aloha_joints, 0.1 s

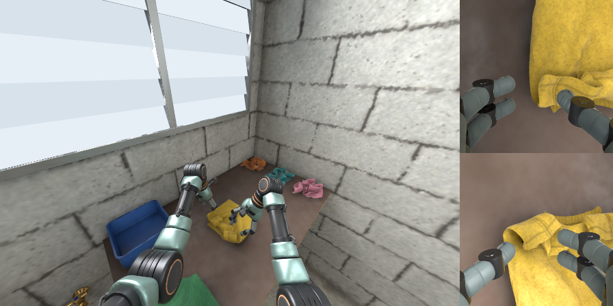R joints 36 -13 79 20 -113 -30, 567 -35 94, -5 47 -88, 71 64 30, 40, tips 0 -29 146, 12 28 147, -12 28 146. L joints 49 -12 60 -1 -97 53, 682 99 96, 19 -15 -97, -71 -71 -3, 39, tips 0 29 145, 12 -28 146, -12 -28 147. Torso joints 719. Base. Head 0 28. Camera 146 0 669, 88 0 -47, 0 -100 0
[0.861, -0.206, 1.045, -0.013, -1.696, 0.923, 0.31, 0.000, 0.029, 0.145, 0.012, -0.028, 0.146, -0.012, -0.028, 0.147, 0.626, -0.226, 1.385, 0.341, -1.981, -0.516, 0.32, 0.000, -0.029, 0.146, 0.012, 0.028, 0.147, -0.012, 0.028, 0.146, 0.719, 0.000, 0.000, 0.000, 0.001, 0.487]

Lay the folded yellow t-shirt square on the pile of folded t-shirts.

[0.867, -0.206, 1.031, -0.012, -1.689, 0.924, 0.31, 0.000, 0.029, 0.145, 0.012, -0.028, 0.146, -0.012, -0.028, 0.146, 0.630, -0.223, 1.377, 0.344, -1.977, -0.517, 0.32, 0.000, -0.029, 0.146, 0.012, 0.028, 0.147, -0.012, 0.028, 0.146, 0.719, 0.003, -0.002, 0.000, 0.001, 0.490]
